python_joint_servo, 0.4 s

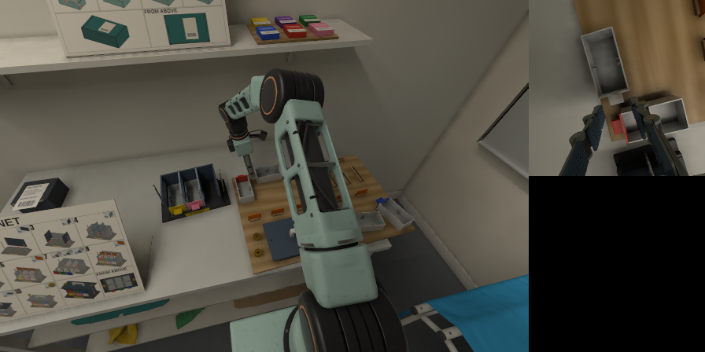R joints 3 59 19 71 -31 56 112, 645 39 80, 1 -16 -99, -100 -6 0, 44. Torso joints 424. Base. Head -12 47. Camera -3 118 740, 66 -14 -73, -21 -98 0
arm.servo_j([0.050, 1.027, 0.328, 1.234, -0.533, 0.985, 1.954])
arm.gripper.move(0.044)
torso.move(0.424)
base.move(0.000, 0.000, 0.000)
head.move(-0.211, 0.824)

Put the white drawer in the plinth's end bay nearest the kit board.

arm.servo_j([0.061, 1.087, 0.334, 1.222, -0.570, 0.945, 1.971])
